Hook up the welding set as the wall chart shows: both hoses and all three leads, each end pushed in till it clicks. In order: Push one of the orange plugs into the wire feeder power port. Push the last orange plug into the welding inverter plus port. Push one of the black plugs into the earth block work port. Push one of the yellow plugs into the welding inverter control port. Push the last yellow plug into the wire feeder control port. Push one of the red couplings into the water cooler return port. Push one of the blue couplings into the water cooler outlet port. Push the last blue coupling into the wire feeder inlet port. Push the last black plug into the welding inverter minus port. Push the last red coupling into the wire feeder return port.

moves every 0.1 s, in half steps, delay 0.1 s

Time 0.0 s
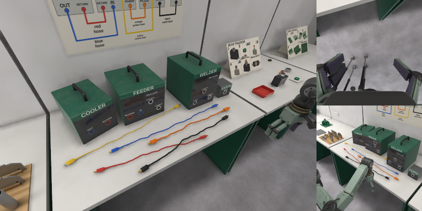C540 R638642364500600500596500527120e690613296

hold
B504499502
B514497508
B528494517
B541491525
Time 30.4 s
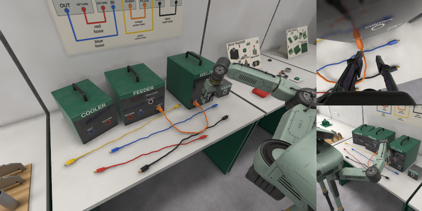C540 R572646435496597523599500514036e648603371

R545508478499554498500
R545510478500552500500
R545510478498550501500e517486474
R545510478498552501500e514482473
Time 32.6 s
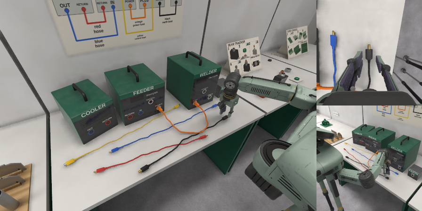C540 R600663422519597513557500418036e659600357

R500534500
R500526500
R498518501
R500510500
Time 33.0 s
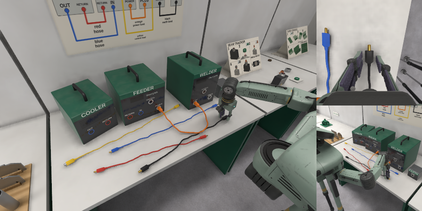C540 R600670422519597513557499418036e659602358

R500504500
hold
hold
R500502500500500500464
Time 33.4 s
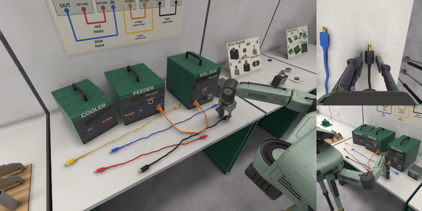C540 R600671422519597513557500418036e660603358

hold
hold
hold
hold
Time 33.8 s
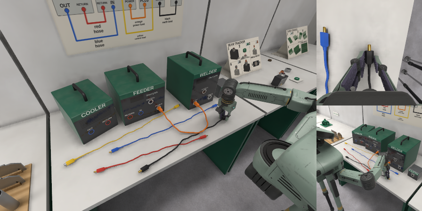C540 R600671422519597513557500418024e660603358

hold
hold
hold
R502482499
R504462503
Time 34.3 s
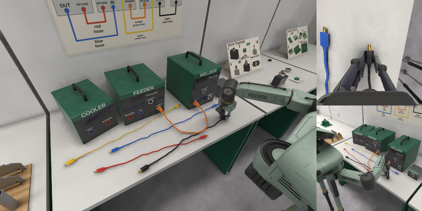C540 R600671422519597513557500418023e660603358

R515442513500494500500
R529434524500486500500e504476480
R554434543500474500500e510484475
R575440559500464500500e514496478
